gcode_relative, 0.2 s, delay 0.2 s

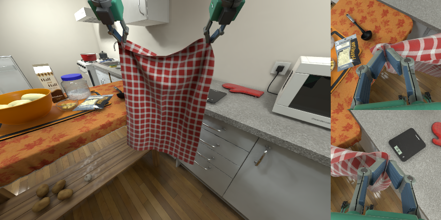R 625 -168 1265, 71 0 -71, 0 -100 0, 4. L 624 162 1266, 71 1 -70, 0 -100 -1, 3. Base. Head 0 31. Camera 133 0 1255, 85 0 -53, 0 -100 0

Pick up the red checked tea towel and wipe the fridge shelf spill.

T1 G91 G1 X-7.8 Y3.4 Z-20.2 A-3.6 B-0.3 C3.1 S0.0
T2 G91 G1 X-7.5 Y-3.1 Z-20.0 A3.7 B-0.3 C-3.2 S0.0
